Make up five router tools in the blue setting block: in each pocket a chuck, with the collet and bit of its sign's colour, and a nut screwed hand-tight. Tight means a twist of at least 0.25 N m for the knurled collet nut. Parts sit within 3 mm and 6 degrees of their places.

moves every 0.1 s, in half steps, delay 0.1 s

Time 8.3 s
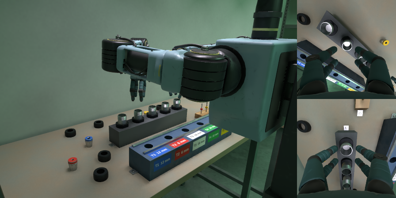C518 R541582533500600500566500425040t519473631i519529631m481529631r481471631e614519511 L490574488500600500510500599040t519527631i519471632m481471632r481529632e478518412

Rt500504499i500494499m500494499r500506499 L498548496502452501500t500496499i500506499m500506499r500494499
Rt500498501i500501501m500501501r500499501 L500526497502436501500t500503500i500499500m500499500r500501500
L500512497500418500500
Ri500505501m500505501r500495501 L500504497500402500500i500495501m500495501r500505501
Rt500498500 L500500497500400500500
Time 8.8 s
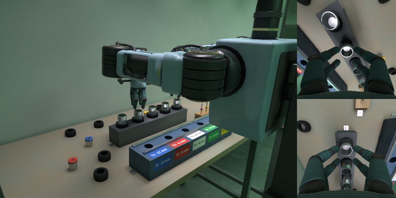C518 R541582533500600500566500425033t519475631i519524631m481524631r481476631e614519511 L490582489500600500469500595033t519525630i519476631m481476631r481524631e478523412

L500498497500424500500t500500501
L500498497500454500500
hold
hold
hold
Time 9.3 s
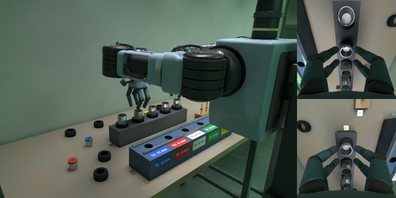C518 R541582533500600500566500425036t519474631i519526631m481526631r481474631e614519511 L489582489500600500434500575035t519526631i519474631m481474631r481526631e478523413

hold
hold
hold
L502498494
hold
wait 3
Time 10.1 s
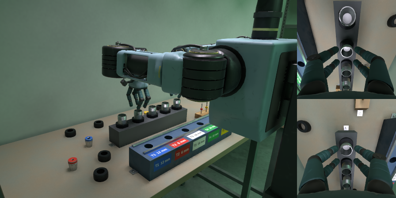C518 R541582533500600500566500425036t519474631i519526631m481526631r481474631e614519511 L490582488500600500434500575035t519526631i519474631m481474631r481526631e478523412

R498512499 L501512498
R498526499 L503526500
R498546499 L503546500
R500554500t500506500i500494500m500494500r500506500 L501556498t500493500i500506500m500506500r500494500
R501550498t500512500i500488500m500488500r500512500 L500552497t500487500i500512500m500512500r500488500
R500538497e492510501 L500540497
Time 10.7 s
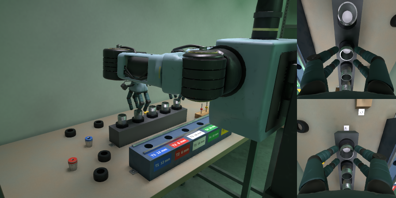C518 R541588533500600500566500425034t519475631i519525631m481525631r481475631e613521511 L490588489500600500434500575033t519525631i519475631m481475631r481525631e479525413

R501522496t500504499i500494498m500494498r500506498 L500522497t500495498i500507498m500507498r500493498
R500510497503502500500t500511495i500480491m500479491r500520491 L501510496502502501500t500485492i500522489m500523489r500477489
Rt500521488i500466479m500465479r500533480 L501506496t500475485i500536477m500537476r500462476
Rt500529482i500458469m500458469r500542469 L500504497500502500500t500471482i500539471m500541470r500458469
Rt500527484i500460471m500459470 Li500539471m500541470r500458469
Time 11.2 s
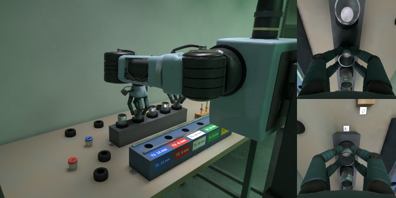C518 R541593533500600500565500424013t519485629i519515630m481516630r481485630e613522511 L490593489499600500434499576012t519514629i519486629m481485630r481516630e479527413

Rt499525485 Li500539471
Rm500461471r500540471 Lt498474485
Lm500539471
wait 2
R501484496 L501486496
R501466496500500500500 L501466496
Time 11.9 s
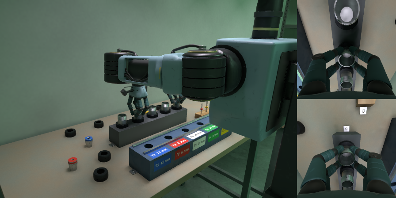C518 R540593533500600500565500424011t520487628i519514629m481514629r481485629e612522511 L490593489500600500435500576010t520513629i519486629m481486629r481515630e479527413

R500434497t498522488i500463474m500464475r500538474 L500434497t498476487i501537474m501537474r501461472
R501404496t498523487i500462473m500463474r500538472 L501404496t498476486i501538473m501538473r501460471
R502384494t498524486i501460471m501461472r501540470 L502384494t498474485i501539471m501539471r501459469
R503374490 L507376488
R512388466r501540470e517456496 L525396463
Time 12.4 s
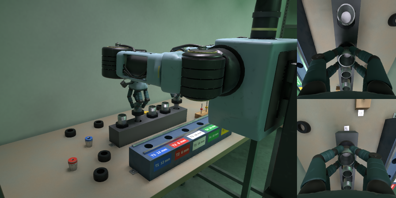C518 R541579533500600500565500424011t520487628i519514629m481514629r481485629e615517511 L490579489500600500435500576010t520513629i519486629m481486629r481515630e478520412

R524410437e532462495 L549424434
R537438404e548472495 L569458404
R545460382e555486496 L583478387
R550478373e553492495 L587490378e460506444
R551488368e548496495 L589496376e468508448
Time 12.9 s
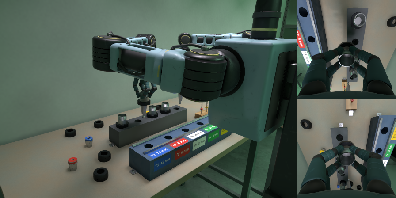C518 R545566522500600501565501424011t520487628i519514629m481514629r481485629e621512510 L498568478499600501435499576010t520513629i519486629m481486629r481515630e472516405

R551496368e542498493 L589500379e470510455
R550498370e536500494 L585502384e476504463
R548502372e529500496 L576504394i501539471m501539471r501459469
R548506379e521500497 L565504411i501539471m501539471r501459469
R541514394e514502499 L547504433498498499500i501539471m501539471r501459469
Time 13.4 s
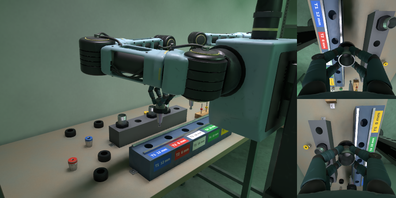C518 R555565496500600501565501424011t520487628i519514629m481514629r481485629e631511509 L516568454499600501435499576010t520513629i519486629m481486629r481515630e466517395

R533518413i501461471m501461472r501540470e507504501 L532506454t497475486i501539471m501539471r501459469
R524520439498498499500i501461471m501461472r501540470e502506501 L519504474i501539471m501539471r501459468
R515518460i501461471m501461472r501540470e499506502 Li501539471m501539471r501459468
R508512478t498524487i501461471m501461472r501540470e499504502 Li501539471m501539471r501459469
R505506488i501461471m501461472r501540470e502502501 Li501539471m501540471r501459469
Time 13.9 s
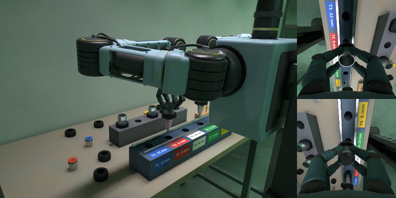C518 R561569483500600501566501425011t520487628i519514629m481514629r481485629e632512509 L521570447499600500434499575011t519513629i519486629m481486629r481515630e466517394

Ri501461471m501461472r501540470 Li501539471m501540471r501459469
Ri501461470m501461471r501540470 L501496496i502539471m502540471r501459469
Ri501461470m502461471r501540470 Li502539471m502540470r502459468
Ri502461471m502461472r502540470 Li502539471m502540470r502459468
R500498497i502461471m502461472r502540470 L501498496i502539471m502540470r502459468
R500508497i502461471m502461472r502540470 L503508497i502539471m502540470r502459468
